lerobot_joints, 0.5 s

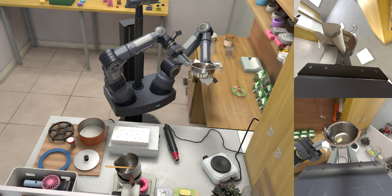R joints -7 32 87 98 89 -81 54, 377 108 405, 82 38 -43, 52 -80 29, 33. L joints 99 31 93 133 106 64 135, 405 200 369, 57 -57 60, -2 71 70, 2. Torso joints 361. Base. Camera 1347 -624 1165, -68 35 -65, 43 90 3
{"right_j1.pos": -7.1, "right_j2.pos": 31.9, "right_j3.pos": 86.7, "right_j4.pos": 97.6, "right_j5.pos": 89.3, "right_j6.pos": -80.7, "right_j7.pos": 53.5, "right_grip.pos": 30, "left_j1.pos": 98.8, "left_j2.pos": 31.5, "left_j3.pos": 92.7, "left_j4.pos": 132.9, "left_j5.pos": 106.2, "left_j6.pos": 64.2, "left_j7.pos": 134.6, "left_grip.pos": 2, "t1.pos": 360.7, "forward.pos": 0.0, "left.pos": 0.0, "turn_left.pos": 0.0}

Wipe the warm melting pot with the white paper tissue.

{"right_j1.pos": 0.0, "right_j2.pos": 33.6, "right_j3.pos": 96.9, "right_j4.pos": 92.1, "right_j5.pos": 100.2, "right_j6.pos": -82.5, "right_j7.pos": 36.9, "right_grip.pos": 19, "left_j1.pos": 97.4, "left_j2.pos": 32.4, "left_j3.pos": 89.9, "left_j4.pos": 124.4, "left_j5.pos": 87.7, "left_j6.pos": 67.2, "left_j7.pos": 143.3, "left_grip.pos": 5, "t1.pos": 360.4, "forward.pos": 0.0, "left.pos": 0.0, "turn_left.pos": 0.0}
